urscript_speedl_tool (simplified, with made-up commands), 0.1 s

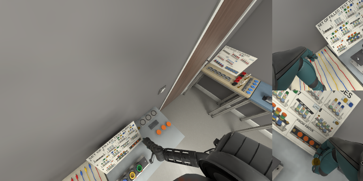R 94 999 60, 0 100 0, -64 0 77, 20, tips 15 28 124, 24 63 125, 7 64 126, -10 41 58. L -247 814 -354, 1 100 0, 59 0 -81, 96, tips 15 12 123, 23 -106 124, 6 -106 125, -10 -40 66. Base. Camera 1057, 0 83 56, 100 0 0

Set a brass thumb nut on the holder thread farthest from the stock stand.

right: speedl(in_tool([0.185, -0.026, -0.137, -0.01, 0.02, -0.41]), a=5)
right: rq_move(241)
right: set_thumb([0.000, 0.000, 0.000])
right: set_index([0.000, 0.000, 0.000])
right: set_middle([0.000, 0.000, 0.000])
right: set_ring([0.000, 0.000, 0.000])
left: speedl(in_tool([0.000, 0.000, 0.000, 0.00, 0.00, 0.00]), a=5)
left: rq_move(0)
left: set_thumb([0.000, 0.000, 0.000])
left: set_index([0.000, 0.000, 0.000])
left: set_middle([0.000, 0.000, 0.000])
left: set_ring([0.000, 0.000, 0.000])
set_base([0.000, 0.000, 0.00])
